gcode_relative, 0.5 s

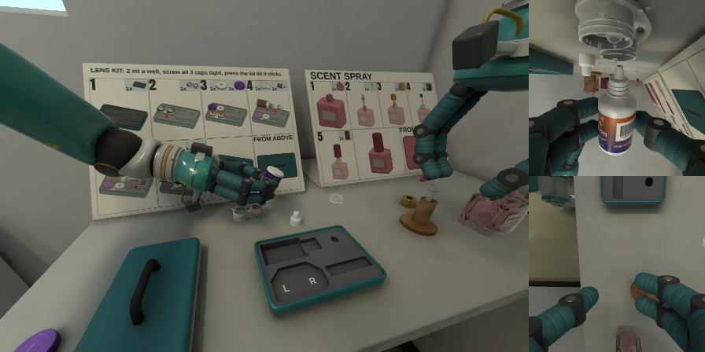R 313 -289 131, -1 0 -100, 100 6 -1, 32, tips 0 -25 145, 12 24 147, -12 24 147. L 467 -95 66, -13 -95 -27, 99 -14 0, 26, tips 0 21 145, 12 -21 146, -12 -22 146. Base. Head -14 26. Camera 194 -23 216, 87 -22 -44, -25 -97 0

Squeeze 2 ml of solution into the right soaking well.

T1 G91 G1 X0.0 Y0.0 Z0.0 A0.0 B0.0 C0.0 S32.2
T2 G91 G1 X0.0 Y0.0 Z0.0 A0.0 B0.0 C0.0 S11.2
